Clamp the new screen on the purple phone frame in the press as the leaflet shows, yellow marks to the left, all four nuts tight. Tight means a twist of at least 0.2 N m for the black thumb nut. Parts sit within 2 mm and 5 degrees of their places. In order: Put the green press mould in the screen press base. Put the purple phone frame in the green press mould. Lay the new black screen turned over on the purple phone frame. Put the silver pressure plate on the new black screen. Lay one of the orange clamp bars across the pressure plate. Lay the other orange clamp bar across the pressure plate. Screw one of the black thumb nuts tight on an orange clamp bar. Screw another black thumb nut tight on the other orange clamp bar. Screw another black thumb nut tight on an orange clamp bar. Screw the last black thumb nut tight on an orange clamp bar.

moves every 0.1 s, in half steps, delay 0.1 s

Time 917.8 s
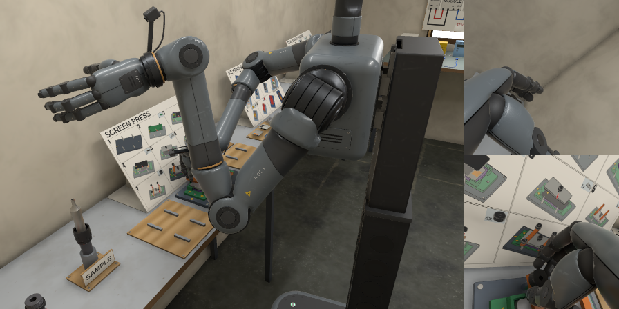C529 R459671525500600501453500588025t516525624i525567624m506566624r486543557e523588566 L427551411406517531528485595096t517513622i529394623m506393625r482393621e498627415

R503500499498408499500r500498507
R502498501498442499500r500499506 L500498500
hold
hold
R498500499500500500500r500500501
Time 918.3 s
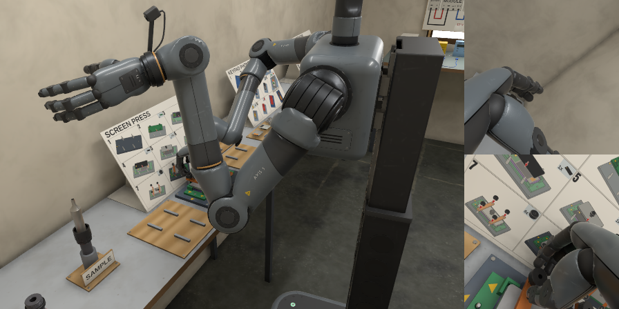C529 R460671525501600500414501551025t517526624i525567624m506567624r487540566e529580577 L427551411406517531528485595096t517513622i529394623m506393625r482393621e498627415

hold
hold
hold
hold
R500500500
hold
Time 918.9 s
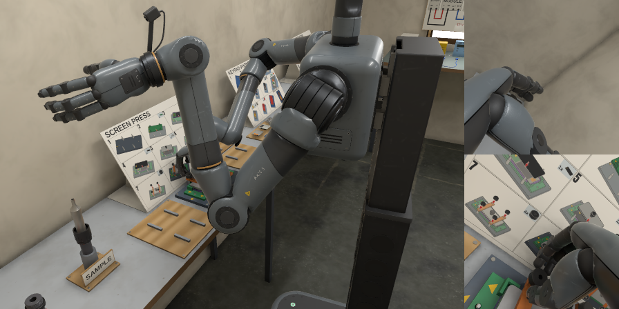C529 R460671525501600500414501551025t517526624i525567624m506567624r487540566e529580577 L427551411406517531528485595096t517513622i529394623m506393625r482393621e498627415

hold
hold
R499500502499500502500t500505500i500496500m500495500
R500500500
Rt500503500i500496500m500495500
